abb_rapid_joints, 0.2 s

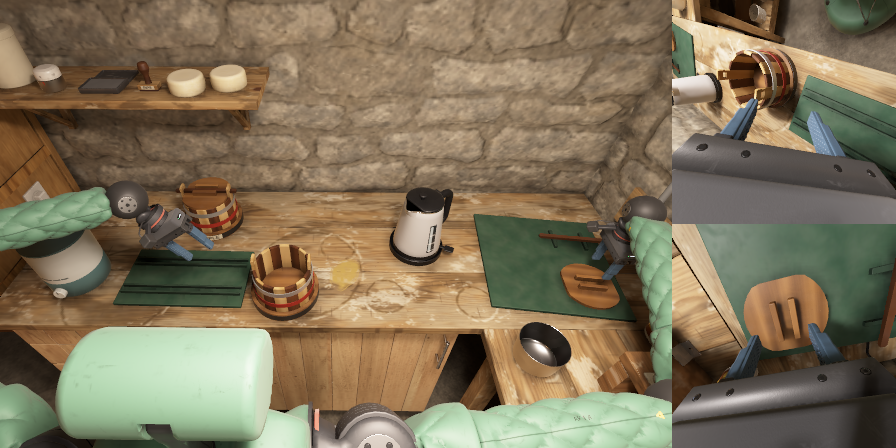R joints 118 91 -111 71 -92 96 -100, 558 -988 1025, -1 1 -100, 99 -17 -1, 66. L joints 124 61 -113 129 126 -57 54, 574 148 1146, -3 -56 -83, 4 82 -56, 70. Torso joints 642. Base. Camera -91 -176 1873, 71 -4 -70, -5 -100 0
T_ROB_R: MoveAbsJ [117.5,91.2,-111.3,71.5,-92.1,96.0,-99.9], vmax, fine, tool0;
T_ROB_R: g_MoveTo 65.8;
T_ROB_L: MoveAbsJ [124.3,61.3,-113.1,128.7,126.2,-56.6,54.0], vmax, fine, tool0;
T_ROB_L: g_MoveTo 70.5;
Set_torso [642.4];
Set_base [0.0,0.0,0.0];

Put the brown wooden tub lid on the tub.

T_ROB_R: MoveAbsJ [115.6,91.6,-111.8,71.8,-91.9,92.8,-99.6], vmax, fine, tool0;
Set_base [0.0,-0.1,0.0];
